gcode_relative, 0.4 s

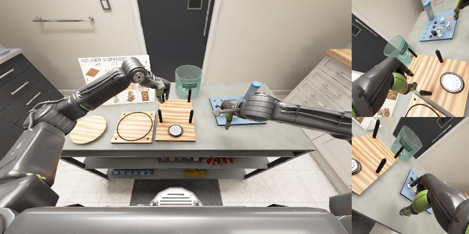R 431 -224 169, 4 -9 -100, 100 5 4, 52, tips 15 1 126, 15 91 127, 6 44 70, -10 41 63, -21 40 57. L 536 57 194, 0 -1 -100, -77 64 0, 10, tips 16 -28 125, 17 -63 128, 6 -43 71, -10 -40 63, -21 -39 58. Base. Head 0 52. Camera 99 -1 600, 62 0 -78, 0 -100 0

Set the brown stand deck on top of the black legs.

T1 G91 G1 X-13.4 Y62.8 Z-38.4 A2.4 B0.8 C-21.7 S56.0
T1 M100 (thumb) 0.0 -1.8 -0.5
T1 M100 (index) 0.0 2.0 -0.7
T1 M100 (middle) 0.0 0.1 3.0
T1 M100 (ring) -0.9 0.3 3.1
T1 M100 (little) -0.3 0.5 2.9
T2 G91 G1 X36.9 Y23.8 Z-28.9 A0.4 B-0.4 C-4.0 S56.4
T2 M100 (thumb) -3.1 52.0 6.4
T2 M100 (index) -3.8 -49.6 2.9
T2 M100 (middle) -0.1 -0.1 3.7
T2 M100 (ring) 0.0 0.0 2.8
T2 M100 (little) -1.1 -0.1 3.2
